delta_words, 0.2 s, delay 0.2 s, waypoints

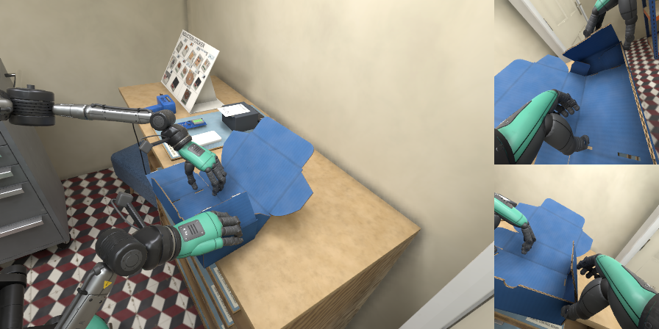R -38 482 352, 23 90 36, 81 -39 44, 77, tips 16 3 125, 20 99 125, 4 93 125, -13 91 122, -28 93 108. L -83 523 549, 13 99 -8, -91 15 38, 52, tips 15 -14 124, 21 -81 125, 4 -81 125, -12 -82 122, -28 -85 110. Base. Camera 1366, 5 61 79, 100 -7 0

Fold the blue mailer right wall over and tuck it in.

R left 1 down 3 tipaway 0 close 3t499500500i501495501m500500500r500498500l500498501 L left 4 up 12 away 15 tipnear 5 ccw 8 tipleft 2 open 2t500501500i500500500m500498500r500500500l500500500 B500500500
